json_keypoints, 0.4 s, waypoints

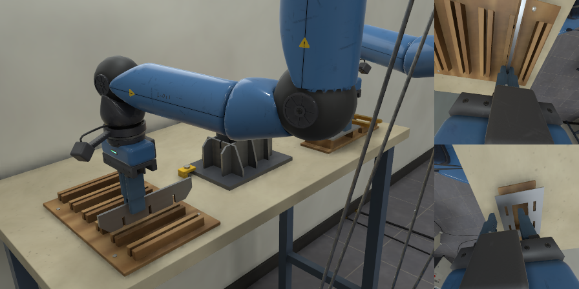R 360 -293 68, 0 0 -100, 100 0 0, 48. L 385 303 68, 0 0 -100, -100 0 0, 5. Base. Camera -211 631 438, 70 -62 -37, -68 -74 -4
{"right": {"points": [359.7, -292.6, 188.2, 325.8, -292.7, 68.1, 394.0, -292.6, 68.2]}, "left": {"points": [385.8, 303.0, 188.2, 373.2, 303.4, 68.2, 397.7, 303.5, 68.1]}, "base": [0.0, 0.0, 0.000]}

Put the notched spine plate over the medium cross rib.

{"right": {"points": [359.3, -293.1, 188.1, 325.5, -293.2, 68.1, 393.6, -293.0, 68.2]}, "left": {"points": [405.1, 232.0, 248.4, 394.8, 231.7, 128.5, 415.0, 231.7, 128.4]}, "base": [0.1, 0.1, 0.000]}
